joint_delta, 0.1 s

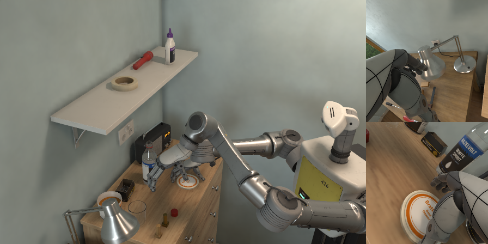R joints 94 24 130 117 -46 -80 -115, 421 -548 14, 3 -1 -100, 95 -31 3, 104, tips 6 -29 124, 25 130 123, 6 130 124, -11 131 120. L joints 106 19 -57 76 65 -101 73, 688 -121 421, 0 0 -100, -100 0 0, 104, tips 9 10 133, 25 -112 135, 7 -113 135, -11 -113 131. Torso joints 803. Camera 1028 794 1211, -34 -80 -50, -92 38 2

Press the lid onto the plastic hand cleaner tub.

R496500504498504500498500t500501500i500499500m500500500r500500500 L502499501497501499498500 T498
